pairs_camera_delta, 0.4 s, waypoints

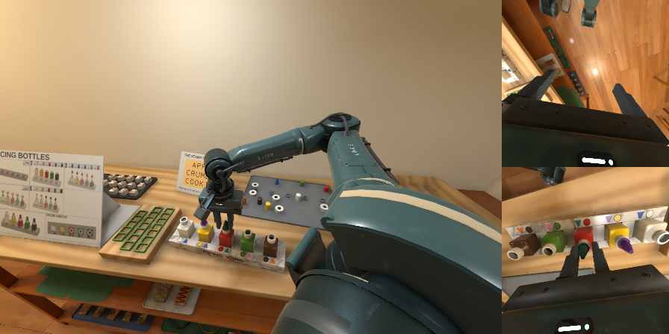R -77 171 498, -1 85 53, -99 -7 10, 24. L -318 210 113, 0 85 52, -67 39 -63, 110. Base. Head -48 31. Camera 518, 0 -85 -52

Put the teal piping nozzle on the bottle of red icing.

R: position x=+1 y=-18 z=-10 rotation rx=-0.1 ry=+0.0 rz=+0.0 grip=+4 | L: position x=+0 y=+0 z=+0 | base forward=+0 left=+0 turn_left=+0.0
